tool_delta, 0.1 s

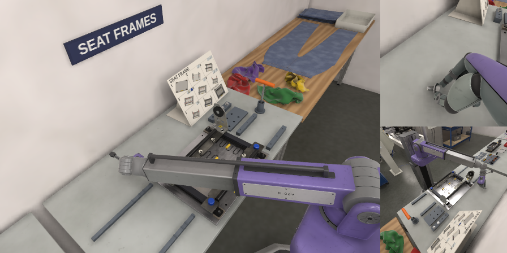R -324 967 775, -45 88 19, 54 10 84, 0, tips 15 36 122, 16 62 122, 7 33 79, -9 30 73, -17 30 63. Base. Camera 999, -3 68 74, 100 4 0

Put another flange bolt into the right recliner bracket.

R502499496t501508497i501494499m500499496r500499496l501500498 B500500500
